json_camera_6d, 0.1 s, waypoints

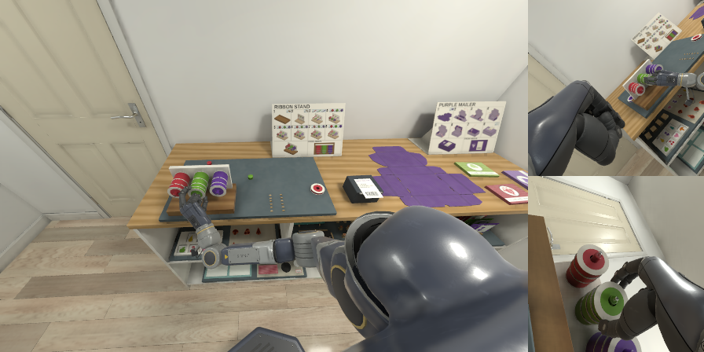R -259 71 674, -6 -67 74, -70 -50 -51, 56, tips 15 10 125, 24 81 126, 6 80 125, -10 43 56, -22 42 51. L -508 161 244, 16 41 90, -34 88 -34, 0, tips 21 -44 80, 18 -47 124, 6 -44 74, -10 -40 66, -22 -39 60. Base. Head -33 42. Camera 632, 0 -74 -67
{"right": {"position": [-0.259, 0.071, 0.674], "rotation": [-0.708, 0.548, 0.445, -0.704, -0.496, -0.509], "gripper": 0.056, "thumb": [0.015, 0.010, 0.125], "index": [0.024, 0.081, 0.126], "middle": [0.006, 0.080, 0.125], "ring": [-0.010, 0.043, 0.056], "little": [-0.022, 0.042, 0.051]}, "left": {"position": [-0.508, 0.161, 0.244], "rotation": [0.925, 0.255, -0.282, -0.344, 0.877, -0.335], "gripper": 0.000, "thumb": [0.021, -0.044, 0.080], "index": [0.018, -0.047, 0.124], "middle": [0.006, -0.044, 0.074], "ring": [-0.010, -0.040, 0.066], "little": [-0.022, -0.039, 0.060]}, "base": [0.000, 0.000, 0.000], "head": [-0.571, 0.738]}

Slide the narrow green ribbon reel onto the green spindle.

{"right": {"position": [-0.259, 0.072, 0.675], "rotation": [-0.725, 0.535, 0.433, -0.686, -0.509, -0.520], "gripper": 0.061, "thumb": [0.015, 0.006, 0.124], "index": [0.024, 0.084, 0.125], "middle": [0.006, 0.084, 0.125], "ring": [-0.011, 0.043, 0.056], "little": [-0.022, 0.042, 0.051]}, "left": {"position": [-0.507, 0.161, 0.244], "rotation": [0.925, 0.255, -0.282, -0.344, 0.877, -0.336], "gripper": 0.000, "thumb": [0.021, -0.044, 0.081], "index": [0.017, -0.048, 0.124], "middle": [0.006, -0.043, 0.074], "ring": [-0.010, -0.040, 0.066], "little": [-0.022, -0.039, 0.060]}, "base": [0.000, 0.000, 0.000], "head": [-0.568, 0.738]}
